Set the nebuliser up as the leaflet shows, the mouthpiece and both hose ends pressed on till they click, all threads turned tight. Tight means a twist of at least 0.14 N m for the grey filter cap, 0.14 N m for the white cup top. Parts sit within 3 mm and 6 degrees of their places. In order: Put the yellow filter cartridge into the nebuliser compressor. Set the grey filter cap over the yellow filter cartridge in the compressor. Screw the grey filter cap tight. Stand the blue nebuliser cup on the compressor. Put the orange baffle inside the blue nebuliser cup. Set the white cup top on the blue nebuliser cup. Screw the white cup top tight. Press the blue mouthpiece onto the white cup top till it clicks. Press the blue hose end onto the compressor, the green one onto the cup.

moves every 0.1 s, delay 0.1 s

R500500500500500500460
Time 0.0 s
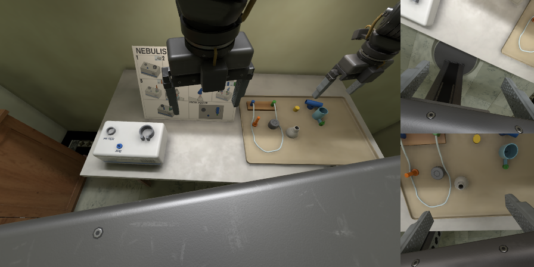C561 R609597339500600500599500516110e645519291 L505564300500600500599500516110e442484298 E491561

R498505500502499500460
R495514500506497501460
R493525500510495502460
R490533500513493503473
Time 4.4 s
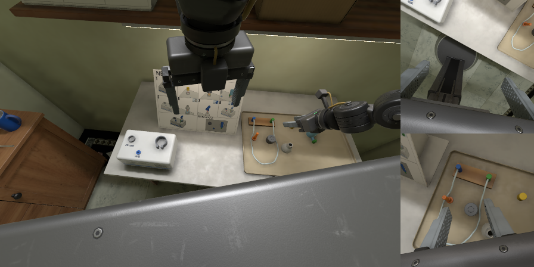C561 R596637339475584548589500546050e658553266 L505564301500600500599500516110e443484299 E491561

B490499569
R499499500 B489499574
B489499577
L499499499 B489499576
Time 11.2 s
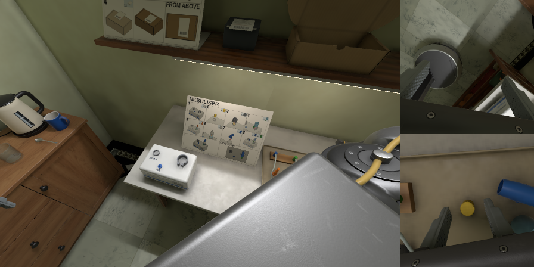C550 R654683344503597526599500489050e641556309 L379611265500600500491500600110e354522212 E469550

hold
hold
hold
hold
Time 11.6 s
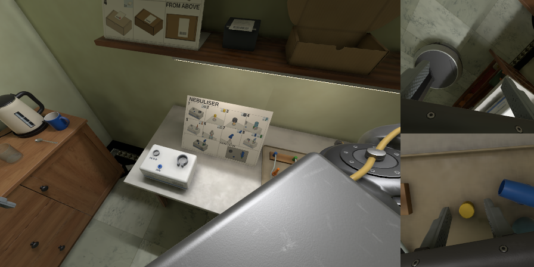C550 R654684344503597526599500489050e640556311 L379611265500600500491500600110e354522213 E469550

hold
R500500500500500500462
R500500499
hold
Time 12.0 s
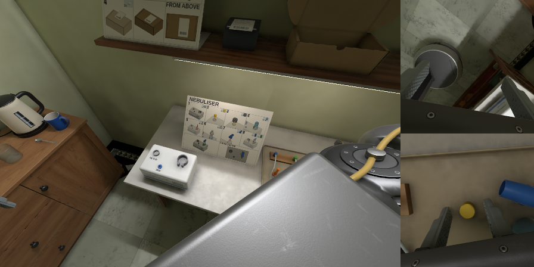C550 R654684344503597526599500489034e640556311 L379611265500600500491500600110e354522213 E469550

hold
hold
hold
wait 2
R500491499
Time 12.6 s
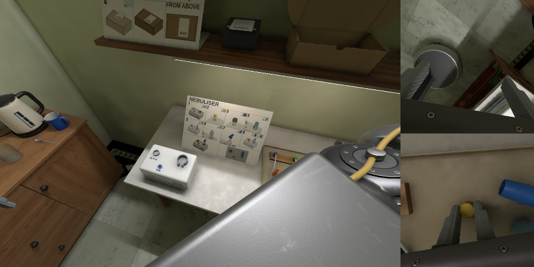C550 R654684344503597526599500489020e640556311 L379611265500600500491500600110e354522213 E469550

R500482498500498499500e508485484 Le500501500
R502473490501492499500e509477479
R504470481501485500500e509472476
R507468471502476501500e509471473
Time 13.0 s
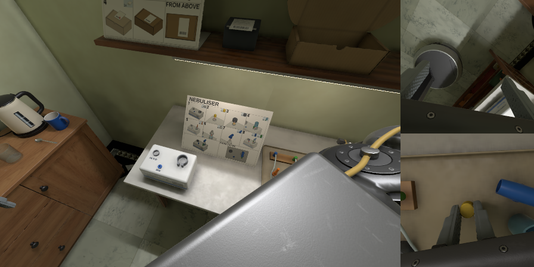C550 R654677342502596527600499496020e643548303 L379611265500600500491500600110e353522213 E469550

R506470464503468501500e507472473
R492471463504463501500
R474474468504461502500
R452479482503465502500
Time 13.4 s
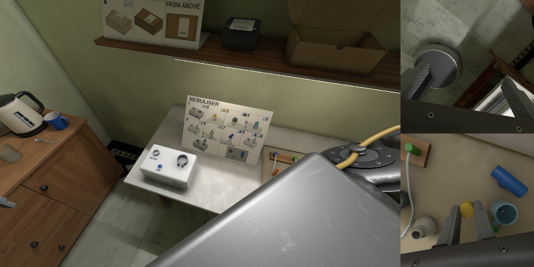C550 R655666330491595528595499532020e645539295 L379610265500600500491500600110e353522213 E469550

R436485495502470502500
R427490505502476502500
R427492509501481502500
R429494512501484502500
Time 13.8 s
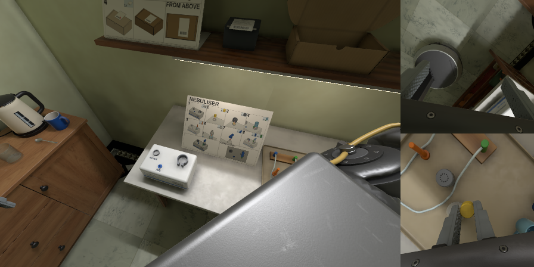C550 R632659326478594525573499568020e644532295 L379611265500600500491500600110e354522213 E469550

R429495513501485502500
R428496514501486502500
R429496515500488502500
R429497516500489502500
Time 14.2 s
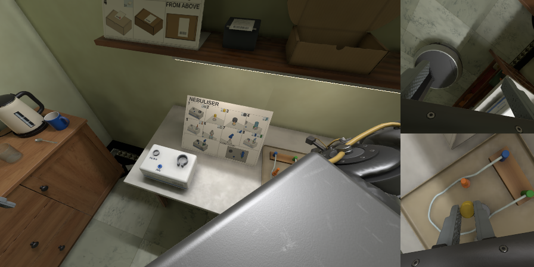C550 R600657332470593521555499583020e642536303 L379611265500600500491500600110e353522213 E469550

R429497517501489501500
R430497517501489501500
R430497518501489501500
R431498518500490501500
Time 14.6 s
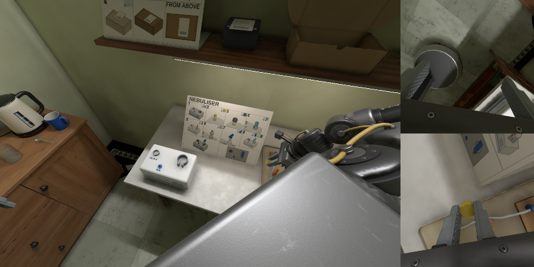C550 R572655339465592516542500591020e638549314 L379611265500600500491500600110e354522213 E469550

R429498517500490501500
R429498517500490501500
R430498517500490501500e456540545
R430498517500490501500e448533546
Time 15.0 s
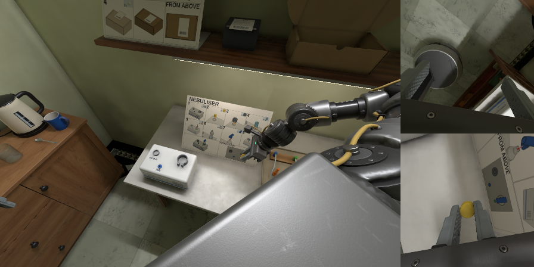C550 R545655346462592511529500596020e625566331 L379611265500600500491500600110e354522213 E469550

R429498517501489500500
R429498516501488500500
R430498515500488500500
R430498514500487500500
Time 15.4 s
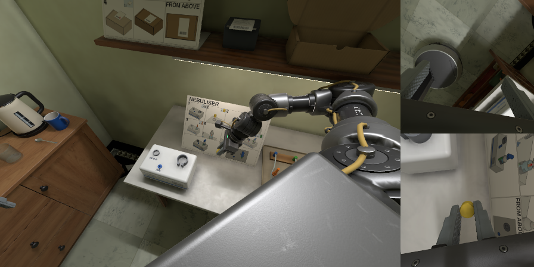C550 R519654353460591507515500599020e607575345 L379611265500600500491500600110e354522213 E469550

R500500503500500501500
hold
hold
L500500501
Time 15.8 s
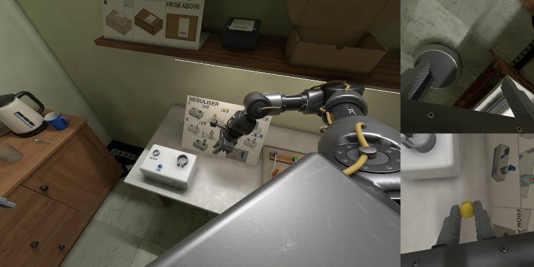C550 R519654353460591507515500599020e606575345 L379611265500600500491500600110e354522213 E469550

R500500501
R498501501500500501500
R495502502500501505500
R488504504501502508500
R478504507502503509500
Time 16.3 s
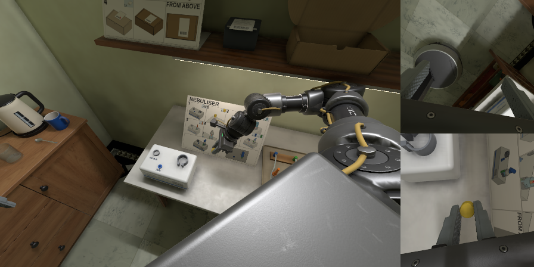C550 R517655353455589507517500599020e608576344 L379611265500600500491500600110e354522213 E469550

R464504509502503508500
R453502510501503506500
R443501510500504503500
R435498509500505500500
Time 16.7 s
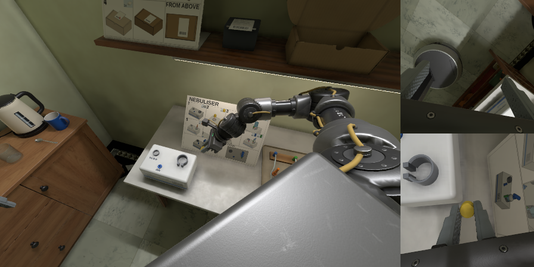C550 R503656357449585510520500598020e601581346 L379610265500600500491500600110e353522213 E469550

R432496508500505498500
R434495506500505497500e426505520
R439495503499505494500
R446495497498505490500
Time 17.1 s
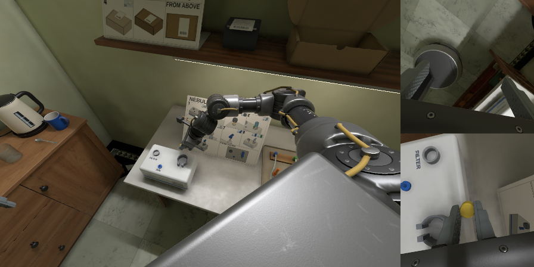C550 R474655360453587513528500596020e568586356 L379611265500600500491500600110e354522213 E469550

R453496491496505486500
R459497488496505486500
R465499489497504488500e433485496
R470501492498502491500e447485494
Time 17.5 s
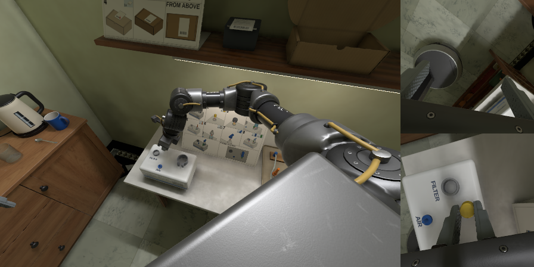C550 R457654356469595511534500594020e538582357 L379611265500600500491500600110e354522213 E469550

R475502495498502494500e459485494
R482503497e471491494
R487502498499501498500
hold
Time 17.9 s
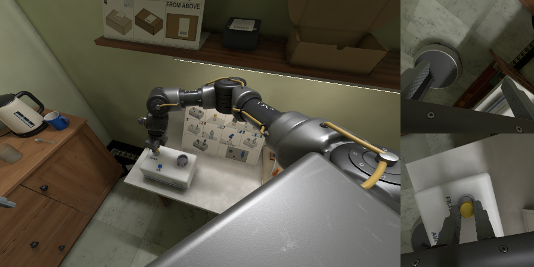C550 R449655355475596509535500593020e525578355 L379611265500600500491500600110e354522213 E469550

R498500500
hold
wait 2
R501501500
R501503500
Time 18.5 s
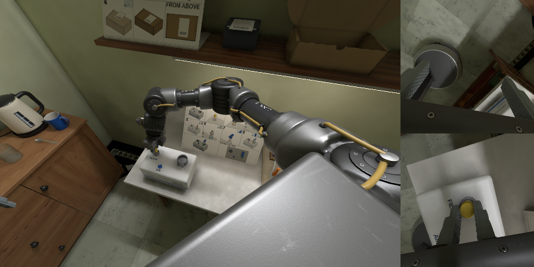C550 R448655355476597509535500593020e524578354 L379611265500600500491500600110e354522213 E469550

R501504500
R501505500
R501505500
R500505500
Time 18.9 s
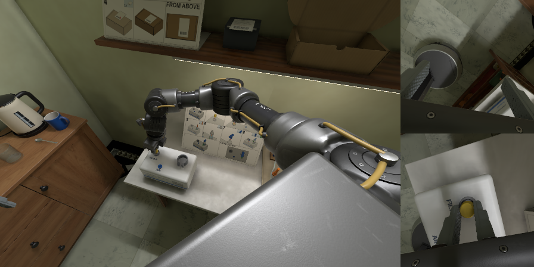C550 R448657355476597509535500594020e524579354 L379611265500600500491500600110e354522213 E469550

R500505500
R500506500
R500506500
R500505499
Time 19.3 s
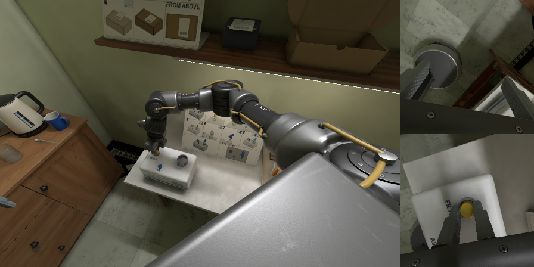C550 R449659355476597509536500593020e524580354 L379611265500600500491500600110e354522213 E469550

R500503499
hold
R500501500
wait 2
R500500500500500500540
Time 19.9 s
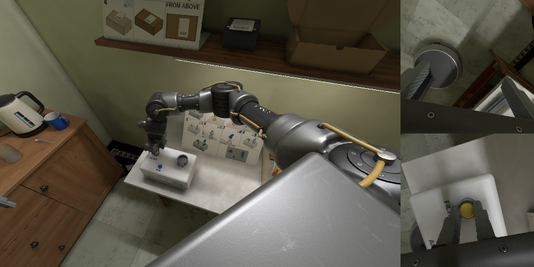C550 R448660355476597509535500594020e524581354 L379611265500600500491500600110e354522213 E469550

R500500501500500500540
R500500501500500500540
R500498500500500500540
R500491499500501501527
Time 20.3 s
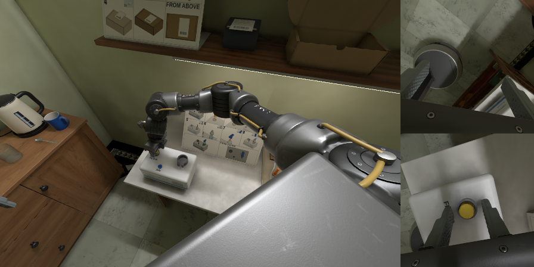C550 R448660355476597509535500594058e524581353 L379611265500600500491500600110e354522213 E469550

R501484497501501502500
R503481491503504505500
R506481483504507510500
R508483477505509513500
